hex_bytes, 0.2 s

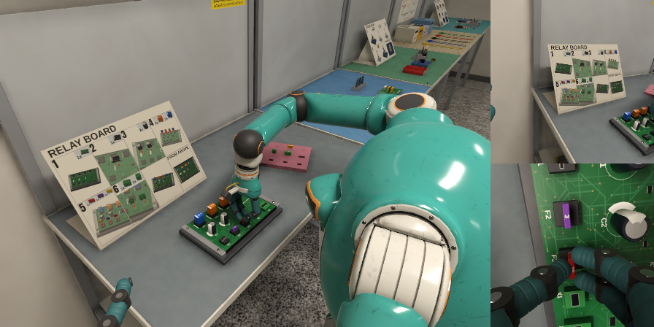R -6 602 649, -4 100 2, -74 -4 67, 0, tips 0 -9 145, 12 8 146, -12 8 146. L -218 338 202, -37 7 93, 92 -6 38, 126, tips 0 75 145, 12 -74 147, -12 -74 147. Base. Camera 664, 0 55 84, 100 1 0

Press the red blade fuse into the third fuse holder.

7FB7F5825800800800FFF8008547D68007AF7D58007B17E3800800800800800800000800800800800800800800800800800800800
